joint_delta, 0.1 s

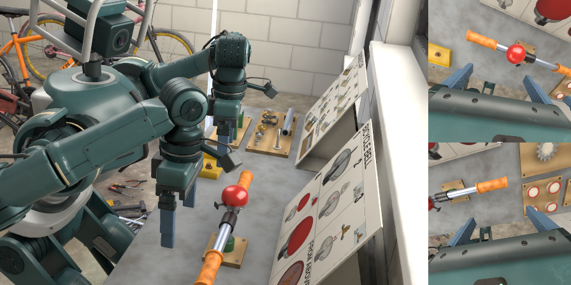R joints 144 71 -112 106 -65 113 -143, 355 -369 184, 0 0 -100, 0 -100 0, 110. L joints 119 -5 -82 72 -64 103 -92, 377 -104 194, 1 -1 -100, 9 -100 1, 110. Torso joints 251. Base. Camera 537 -1032 656, -18 88 -43, 97 23 6

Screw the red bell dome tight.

L517521498527524500510500 B500500500
